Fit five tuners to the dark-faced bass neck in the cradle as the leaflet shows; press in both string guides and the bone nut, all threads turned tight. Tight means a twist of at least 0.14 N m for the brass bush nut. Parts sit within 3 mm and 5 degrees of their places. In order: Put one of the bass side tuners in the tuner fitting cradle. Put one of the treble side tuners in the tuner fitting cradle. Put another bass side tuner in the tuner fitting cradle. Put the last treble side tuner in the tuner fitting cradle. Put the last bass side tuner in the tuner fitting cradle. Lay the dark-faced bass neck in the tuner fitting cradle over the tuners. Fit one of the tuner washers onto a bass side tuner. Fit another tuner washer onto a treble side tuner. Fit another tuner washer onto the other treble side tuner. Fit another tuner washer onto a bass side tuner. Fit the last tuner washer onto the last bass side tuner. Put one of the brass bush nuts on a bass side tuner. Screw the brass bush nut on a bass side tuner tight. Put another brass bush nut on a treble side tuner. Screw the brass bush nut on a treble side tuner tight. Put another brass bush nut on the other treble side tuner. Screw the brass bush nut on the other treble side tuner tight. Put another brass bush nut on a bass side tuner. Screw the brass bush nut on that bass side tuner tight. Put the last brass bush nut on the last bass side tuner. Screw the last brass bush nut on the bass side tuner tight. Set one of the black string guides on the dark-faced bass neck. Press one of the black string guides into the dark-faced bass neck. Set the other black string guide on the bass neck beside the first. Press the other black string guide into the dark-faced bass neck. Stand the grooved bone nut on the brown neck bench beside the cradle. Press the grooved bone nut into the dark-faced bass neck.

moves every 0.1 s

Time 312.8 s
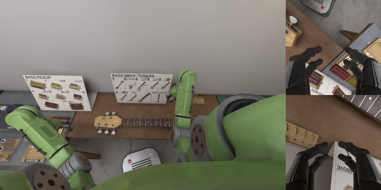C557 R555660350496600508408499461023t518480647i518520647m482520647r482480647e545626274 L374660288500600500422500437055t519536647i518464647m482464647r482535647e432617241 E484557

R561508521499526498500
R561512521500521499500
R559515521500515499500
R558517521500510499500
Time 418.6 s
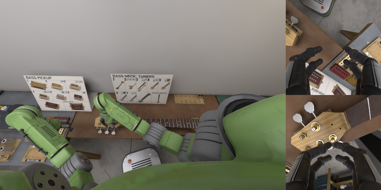C557 R442668302490598482587500451000t518492643i518505642m482508641r482492641e513622274 L374660288500600500422500437055t519536647i518464647m482464647r482535647e432619242 E484557

R527474516500510500500t500493503m500507504r500493504
R543490528500515500500
R553501534499519499500
R556504536499520499500m500501500r500499500
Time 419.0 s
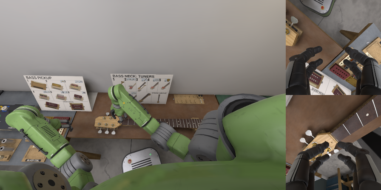C557 R459664314485598485574500433019t518482647i518518646m482519647r482481647e522622274 L374660289501600500422501437055t519536647i518464647m482464647r482535647e432619242 E484557

R557506535500520499500r500501500
R557506534500520499500m500499500r500501500
R559506531500519499500
R560505527500517499500
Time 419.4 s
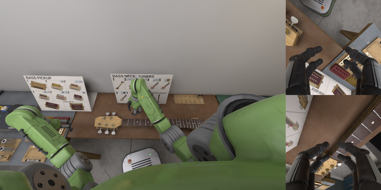C557 R483667328481598489553500415020t518482647i518518646m482518647r482482647e532624272 L374660288500600500422500437055t519536647i518464647m482464647r482535647e431619242 E484557

R562505523501515499500
R564505519501513499500
R566505514500511499500
R567505511500510499500
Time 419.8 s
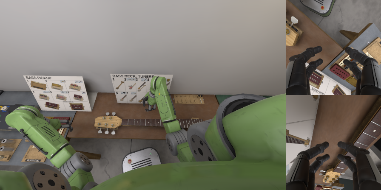C557 R506668336480598492538500408020t518482647i518518646m482518647r482482647e538625268 L374660288500600500422500437055t519536647i518464647m482464647r482535647e431619242 E484557

R567504507500508499500
R568504503500506498500
R568504502500505498500
R567503501500504499500
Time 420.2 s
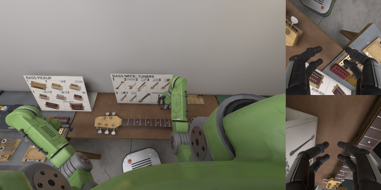C557 R534670338479598494529500404020t518482647i518518646m482518647r482482647e542623266 L374660288500600500422500437055t519536647i518464647m482464647r482535647e431619242 E484557

R567503501500504499500
R567503502500505499500
R568504503500506499500
R568503504500508498500
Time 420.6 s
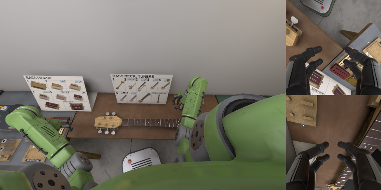C557 R565671340478597496520500402020t518482647i518518646m482518647r482482647e547621271 L374660289500600500422500437055t519536647i518464647m482464647r482535647e431619242 E484557

R567503507500511498500
R566503511500515499500
R565502516500520499500
R564502520500524499500
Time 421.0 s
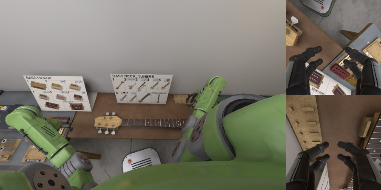C557 R592673346478597500496499400020t518482647i518518646m482518647r482482647e559619282 L374660288500600500422500437055t519536647i518464647m482464647r482535647e431619242 E484557

R562501525500529498500
R560501529500533498500
R557501533501537498500
R555501534501539498500
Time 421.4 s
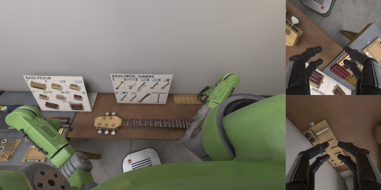C557 R614674357480598508456498410020t518482647i518518646m482518647r482482647e575615294 L374660288500600500422500437055t519536647i518464647m482464647r482535647e431619242 E484557

R549505532501536498500
R541511526501530498500
R525517516502519498500
R510519506502508498500
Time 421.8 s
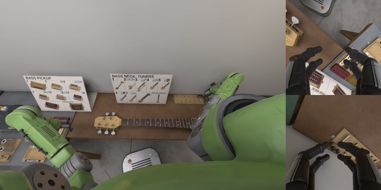C557 R631680368486598515423499437020t518482647i518518646m482518647r482482647e586607303 L373660288500600500422500437055t519536647i518464647m482464647r482535647e430619241 E484557

R501514500501503499500
hold
hold
R500499499
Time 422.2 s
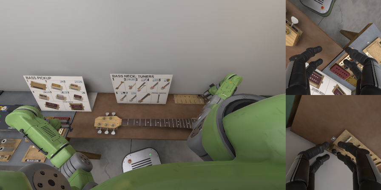C557 R631682368487598516422500438020t518482647i518518646m482518647r482482647e586608304 L374660288500600500422500437055t519536647i518464647m482464647r482535647e431619242 E484557

hold
hold
hold
hold
R498499498
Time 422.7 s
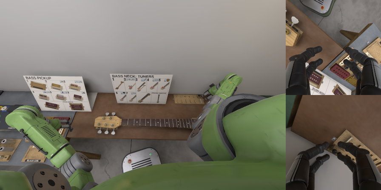C557 R631682368487598516422500438020t518482647i518518646m482518647r482482647e586608304 L374660288500600500422500437055t519536647i518464647m482464647r482535647e431619241 E484557

R498500498
hold
hold
R498505499498501498500e496510501
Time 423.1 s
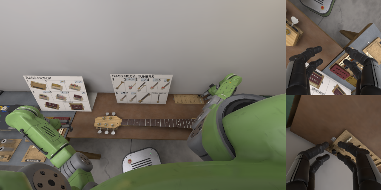C557 R631683368487598516421500438020t518482647i518518646m482518647r482482647e586608304 L374660288500600500422500437055t519536647i518464647m482464647r482535647e431619242 E484557

R497508499496503496500e494511503
R497508499496503497500e495504504
R499504500498502498500
R498506498
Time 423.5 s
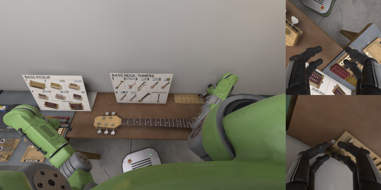C557 R631685368492599511419500441020t518482647i518518646m482518647r482482647e585609305 L374658288500600500422500437055t519536647i518464647m482464647r482535647e431618242 E484557

R499506498
R499504499
R500502499
hold
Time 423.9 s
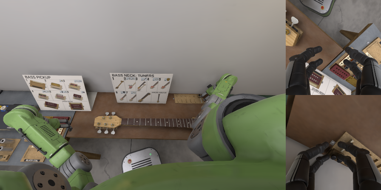C557 R631686369491599512419500441020t518482647i518518646m482518646r482482647e585608306 L374659288500600500422500437055t519536647i518464647m482464647r482535647e431618242 E484557

hold
hold
Rt500506500i500496501m500496501r500505500
hold
Ri500495500m500495500r500505500
